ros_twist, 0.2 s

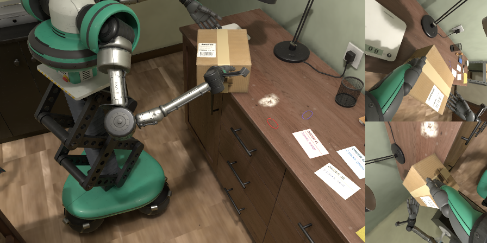R 367 -394 1016, 66 70 28, 39 0 -92, 30, tips 55 104 74, 26 144 97, 5 154 101, -18 145 98, -40 123 85. L 528 -201 993, -57 -81 -15, -64 32 70, 29, tips 55 -104 74, 26 -142 98, 5 -153 102, -18 -145 98, -40 -123 85. Camera -499 -1064 1764, 49 50 -71, 69 -72 -3

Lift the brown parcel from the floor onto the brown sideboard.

right_twist: {linear: {x: -0.005, y: -0.006, z: -0.032}, angular: {x: -0.05, y: 0.09, z: -0.03}}
right_gripper: {position: 0.015}
right_thumb: {thumb_x: 0.000, thumb_y: 0.000, thumb_z: 0.000}
right_index: {index_x: 0.000, index_y: 0.000, index_z: 0.000}
right_middle: {middle_x: 0.000, middle_y: 0.000, middle_z: 0.000}
right_ring: {ring_x: 0.000, ring_y: 0.000, ring_z: 0.000}
right_little: {little_x: 0.000, little_y: 0.000, little_z: 0.000}
left_twist: {linear: {x: 0.016, y: 0.006, z: -0.031}, angular: {x: 0.06, y: -0.04, z: 0.06}}
left_gripper: {position: 0.014}
left_thumb: {thumb_x: 0.000, thumb_y: 0.000, thumb_z: 0.000}
left_index: {index_x: 0.003, index_y: -0.005, index_z: -0.004}
left_middle: {middle_x: 0.000, middle_y: 0.000, middle_z: 0.000}
left_ring: {ring_x: 0.000, ring_y: 0.000, ring_z: 0.000}
left_little: {little_x: 0.000, little_y: 0.000, little_z: 0.000}
